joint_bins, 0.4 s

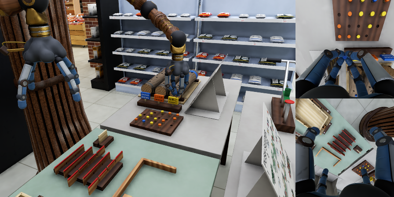R joints 92 60 -102 125 59 -97 -55, 474 -423 339, 0 0 -100, 0 100 0, 195, tips 0 -110 179, 109 0 179, 0 109 179, -109 0 179. L joints 42 52 -98 80 53 -77 92, 679 181 143, 1 -1 -100, -68 -73 0, 10, tips 0 15 179, 15 0 179, 0 -15 179, -15 0 178. Torso joints 642. Base. Camera 1100 -882 621, -45 79 -41, 87 48 -2

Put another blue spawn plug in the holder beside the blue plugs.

128 128 128 128 128 128 128 255 128 128 128 128 128 128 128 128 128 128 128 128 171 135 116 151 131 124 110 0 128 128 128 128 128 128 128 128 128 128 128 128 129 128 128 128
